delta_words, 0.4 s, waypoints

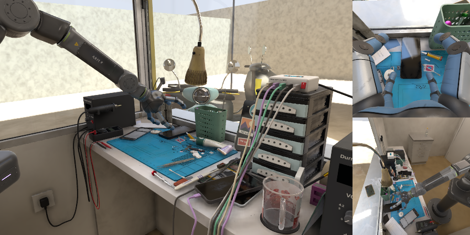R -35 262 1012, 60 64 48, 9 54 -84, 124, tips 0 -70 147, 70 0 147, 0 70 147, -70 0 147. Camera 361, -1 26 96, 100 3 0

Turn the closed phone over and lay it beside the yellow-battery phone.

R down 30 close 2t500501500i499500500m500499500r501500500
